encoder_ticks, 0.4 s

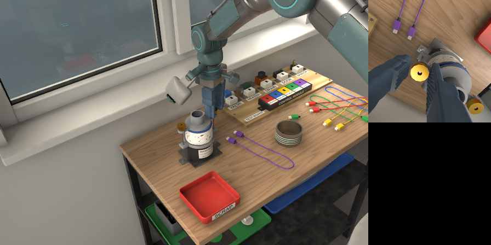R joints 6 58 72 1 51 -25, 706 -69 149, -1 2 -100, -31 95 2, 30. Torso joints 258. Camera 25 460 783, 67 -42 -61, -58 -81 -8
2119,2703,2867,2063,2628,1760,30,258

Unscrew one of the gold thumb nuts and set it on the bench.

2119,2720,2831,2060,2639,2399,30,258
